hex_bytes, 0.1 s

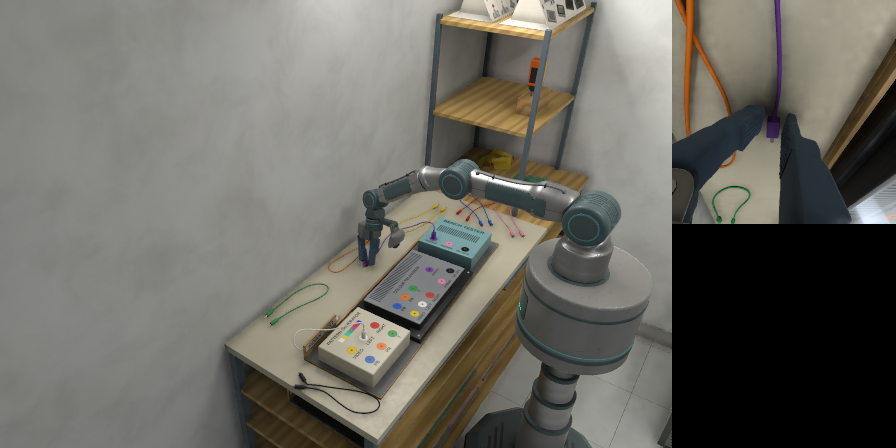R 111 1310 1724, -8 97 -25, 75 -11 -66, 26. Base. Camera 1325, -1 55 83, 100 2 0

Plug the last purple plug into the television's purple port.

7FE8027FC800800800FFF800800800
